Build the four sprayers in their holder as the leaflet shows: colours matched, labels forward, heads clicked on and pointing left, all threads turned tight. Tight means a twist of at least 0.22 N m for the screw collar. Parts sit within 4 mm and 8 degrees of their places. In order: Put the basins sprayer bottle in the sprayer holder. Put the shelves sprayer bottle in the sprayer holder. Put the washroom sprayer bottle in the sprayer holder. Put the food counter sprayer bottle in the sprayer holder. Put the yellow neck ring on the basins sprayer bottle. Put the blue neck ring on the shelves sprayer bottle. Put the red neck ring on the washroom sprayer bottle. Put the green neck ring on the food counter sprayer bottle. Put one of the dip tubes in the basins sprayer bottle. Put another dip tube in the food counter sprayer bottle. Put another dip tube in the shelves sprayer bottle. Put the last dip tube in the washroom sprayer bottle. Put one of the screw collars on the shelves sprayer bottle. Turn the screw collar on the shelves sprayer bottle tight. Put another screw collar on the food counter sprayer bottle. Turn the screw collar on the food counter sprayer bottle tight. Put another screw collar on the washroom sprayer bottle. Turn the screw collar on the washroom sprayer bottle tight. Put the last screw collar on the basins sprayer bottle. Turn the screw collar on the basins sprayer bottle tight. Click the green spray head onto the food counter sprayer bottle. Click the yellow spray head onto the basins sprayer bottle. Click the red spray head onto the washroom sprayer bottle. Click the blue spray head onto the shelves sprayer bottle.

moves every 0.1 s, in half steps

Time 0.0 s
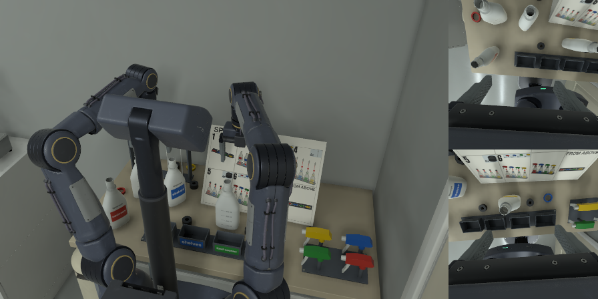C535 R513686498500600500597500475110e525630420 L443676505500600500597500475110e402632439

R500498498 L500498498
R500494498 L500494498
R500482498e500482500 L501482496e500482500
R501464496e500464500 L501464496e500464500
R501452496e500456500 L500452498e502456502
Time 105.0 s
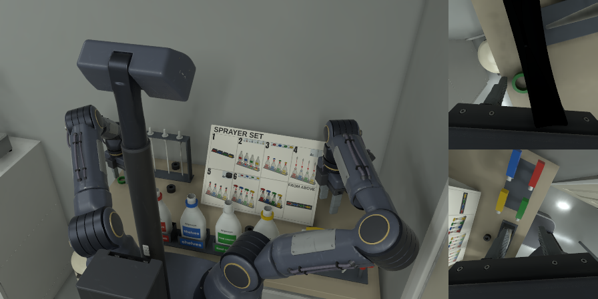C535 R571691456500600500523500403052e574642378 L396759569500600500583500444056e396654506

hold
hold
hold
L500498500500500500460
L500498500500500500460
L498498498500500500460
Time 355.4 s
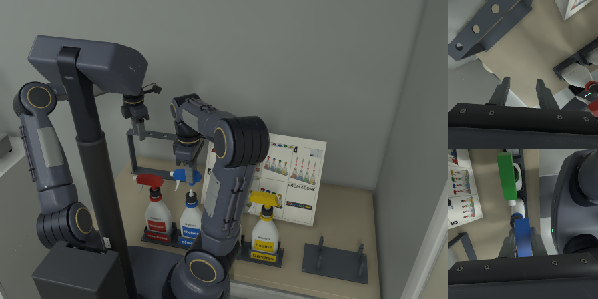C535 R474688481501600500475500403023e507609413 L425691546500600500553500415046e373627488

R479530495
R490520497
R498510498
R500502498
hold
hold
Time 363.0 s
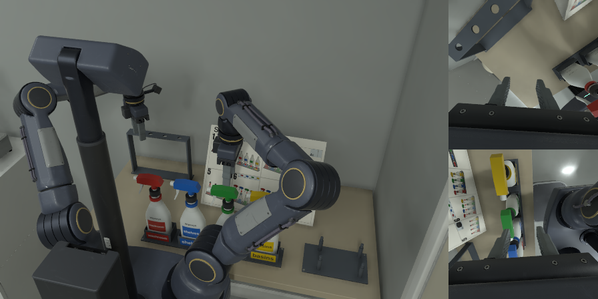C535 R503677467495600501476500403046e540625397 L426692546500600500553500415046e373628488

done
